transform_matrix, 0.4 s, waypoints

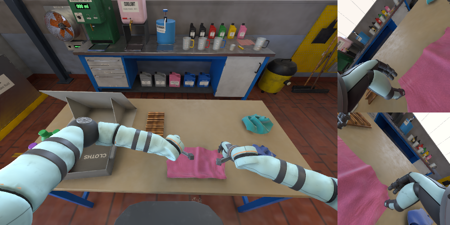R 370 -260 910, -1 0 -100, 99 -10 0, 26, tips 11 19 104, 20 57 108, 3 58 106. L 406 -36 910, 0 0 -100, -99 13 0, 35, tips 12 -15 105, 18 -63 106, 3 -63 106. Base. Head 0 45. Camera 85 -2 1505, 69 0 -72, 0 -100 0
right matrix: 0.104 0.995 -0.005 0.370 0.995 -0.104 -0.004 -0.260 -0.004 -0.005 -1.000 0.910; gripper: 0.026; thumb: 0.011 0.019 0.104; index: 0.020 0.057 0.108; middle: 0.003 0.058 0.106
left matrix: -0.134 -0.991 0.002 0.406 -0.991 0.134 0.002 -0.036 -0.002 -0.001 -1.000 0.910; gripper: 0.035; thumb: 0.012 -0.015 0.105; index: 0.018 -0.063 0.106; middle: 0.003 -0.063 0.106
base: 0.000 0.000 0.000
head: 0.001 0.785

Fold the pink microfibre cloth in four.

right matrix: 0.123 0.992 0.000 0.373 0.992 -0.123 -0.003 -0.260 -0.003 0.000 -1.000 0.874; gripper: 0.038; thumb: 0.012 0.014 0.104; index: 0.019 0.064 0.105; middle: 0.003 0.064 0.105
left matrix: -0.151 -0.988 0.005 0.412 -0.989 0.151 0.003 -0.038 -0.004 -0.005 -1.000 0.874; thumb: 0.013 -0.015 0.105; middle: 0.004 -0.063 0.106
